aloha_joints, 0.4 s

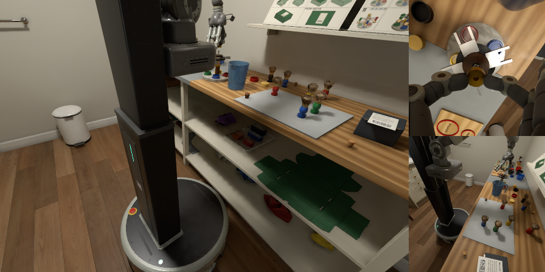R joints -11 54 47 75 -70 86 -162, 596 372 1059, 4 -11 -99, -94 -34 0, 21, tips 0 -24 158, 30 106 172, 0 20 160, -30 105 172. Torso joints 863. Base. Camera -310 -583 1226, 54 64 -55, 78 -63 3
[-0.185, 0.937, 0.818, 1.314, -1.221, 1.493, -2.834, 0.14, 0.000, -0.024, 0.158, 0.030, 0.106, 0.172, 0.000, 0.020, 0.160, -0.030, 0.105, 0.172, 0.863, 0.000, 0.000, 0.000]

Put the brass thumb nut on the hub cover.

[-0.191, 0.948, 0.814, 1.314, -1.224, 1.481, -2.834, 0.04, 0.000, -0.020, 0.156, 0.030, 0.109, 0.169, 0.000, 0.013, 0.157, -0.030, 0.109, 0.169, 0.863, 0.000, 0.000, 0.000]
